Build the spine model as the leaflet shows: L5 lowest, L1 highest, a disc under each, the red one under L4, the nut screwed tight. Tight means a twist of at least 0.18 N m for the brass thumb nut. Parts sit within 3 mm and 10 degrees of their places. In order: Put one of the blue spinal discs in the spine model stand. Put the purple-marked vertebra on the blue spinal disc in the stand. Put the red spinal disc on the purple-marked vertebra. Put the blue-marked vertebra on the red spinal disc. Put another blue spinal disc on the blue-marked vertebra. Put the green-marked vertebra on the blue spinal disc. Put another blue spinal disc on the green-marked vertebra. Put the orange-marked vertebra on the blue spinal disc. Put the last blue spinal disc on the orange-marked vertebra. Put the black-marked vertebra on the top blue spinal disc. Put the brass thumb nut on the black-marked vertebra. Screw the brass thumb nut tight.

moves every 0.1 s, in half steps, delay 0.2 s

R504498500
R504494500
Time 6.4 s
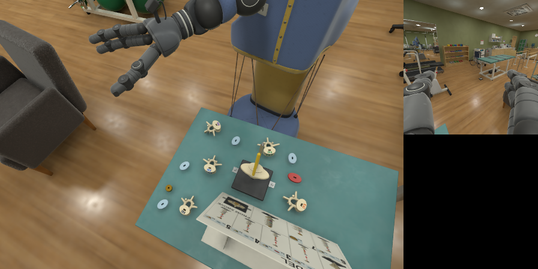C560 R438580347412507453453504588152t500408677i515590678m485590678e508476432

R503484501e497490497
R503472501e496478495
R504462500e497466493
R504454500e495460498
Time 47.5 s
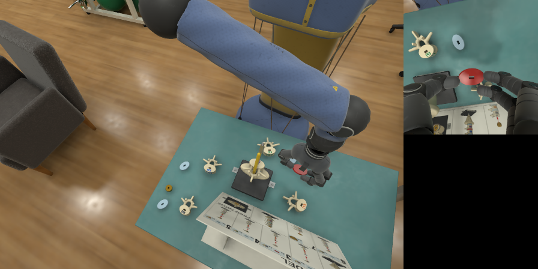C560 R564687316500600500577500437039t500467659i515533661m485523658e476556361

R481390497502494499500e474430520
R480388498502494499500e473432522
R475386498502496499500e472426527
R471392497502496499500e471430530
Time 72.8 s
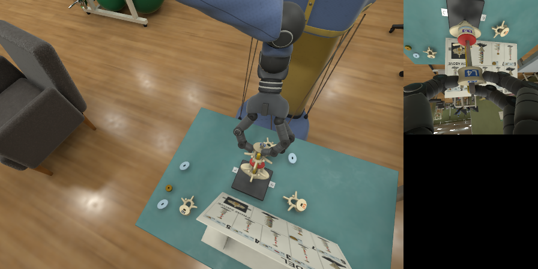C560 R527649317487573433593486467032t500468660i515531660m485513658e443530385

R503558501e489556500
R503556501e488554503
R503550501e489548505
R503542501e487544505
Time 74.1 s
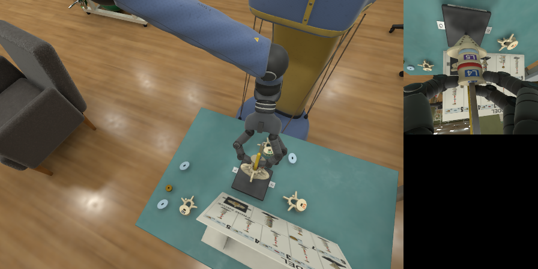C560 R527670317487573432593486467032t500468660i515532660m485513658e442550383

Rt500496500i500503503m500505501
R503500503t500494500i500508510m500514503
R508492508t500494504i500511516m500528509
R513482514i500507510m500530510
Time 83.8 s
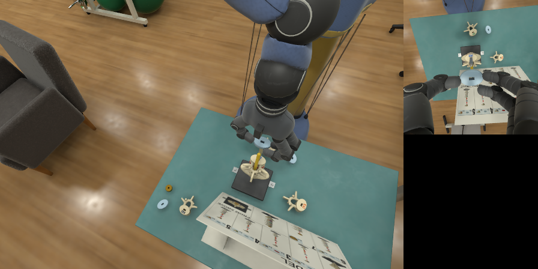C560 R525631315500600500583500444036t500470659i515531660m485524658e451507387

R509512511501500502500
R509518516
R511520517501500502500
R510518513
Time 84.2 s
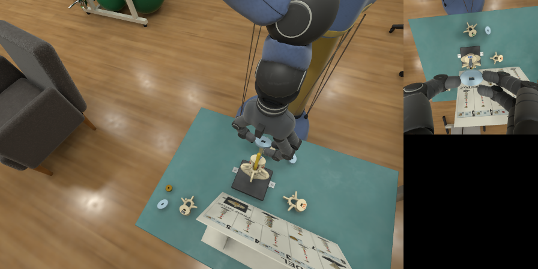C560 R526632316500600500583500444036t500470659i515531660m485524658e451508386

R507514506
R503512501
R502510499
hold
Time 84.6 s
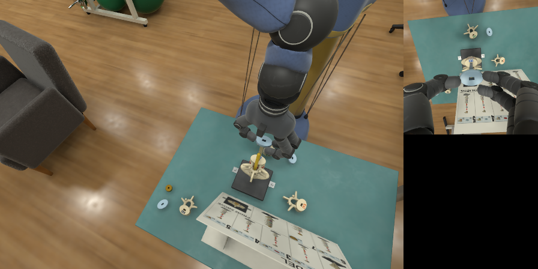C560 R527636318499600500583500444036t500470659i515531660m485524658e451510385

R503500501
hold
hold
R503502501
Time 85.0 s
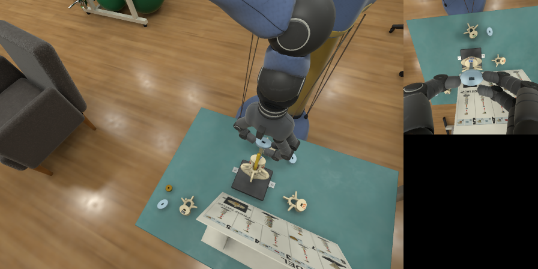C560 R527638318500600500583500444036t500470659i515531660m485524658e451512385

R503508501
R503510501
R503510501
R503510501
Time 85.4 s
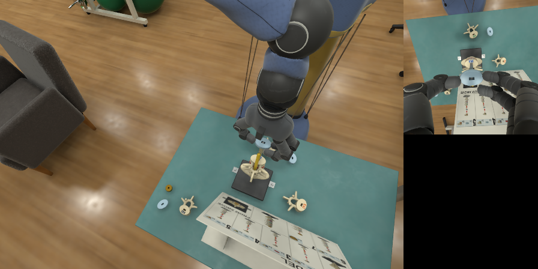C560 R527639318500600500583501444036t500470659i515531660m485524658e451512384

R503506501
R502502499
hold
hold
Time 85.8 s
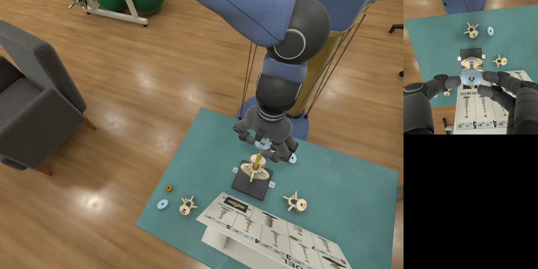C560 R526641318500600500583501444036t500470659i515531660m485524658e450514384

R504498500
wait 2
R503506501t500504499i500492497
R503514501497500503500t500503499m500501500e501502497
R503520501492500506500i500493498m500501501
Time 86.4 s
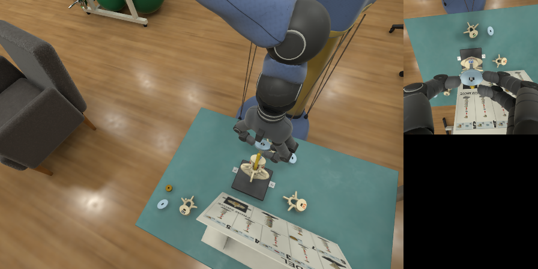C560 R527642318500600500583500444036t500470659i515531660m485524658e450514384

R505520502486500508500t500503499m500502501
R503524503481500512500i500494498
R503524503478500514500t500503499
R503524503476500515500
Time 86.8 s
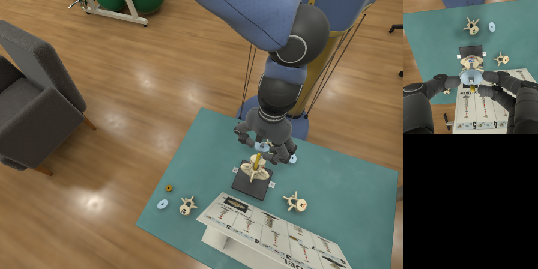C560 R527646318496600495583500444037t500469659i515531660m485525659e451515383

R503526503475500517500
R504528505473500518500
R506528504473500518500t500502499e538510471
R504530505473500518500i500495498e543508469
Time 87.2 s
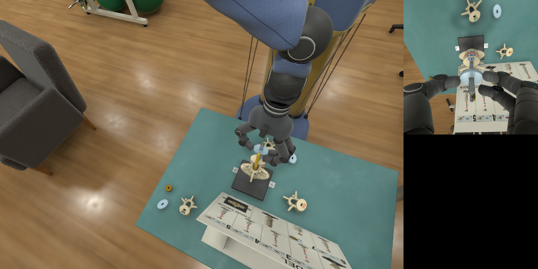C560 R526651318486596478583499444038t500469659i515531660m485526659e455516380

R504534505476500515500e545516468
R504542505484500509500
R503546503493500505500
R501536502
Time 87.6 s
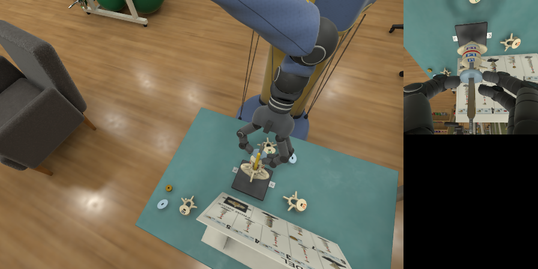C560 R526658318475588460583498444038t500469659i515531660m485526659e464518374

R501522502
R501508502
R503504501
Ri500495499
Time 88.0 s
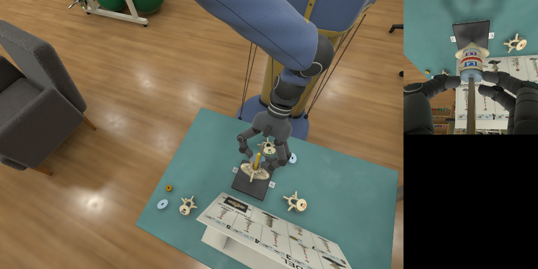C560 R527666318473587458583498444037t500469658i515531659m485526659e466524370

hold
Ri500496499
Rt500501500i500499500
Rt500499500i500501500m500501500
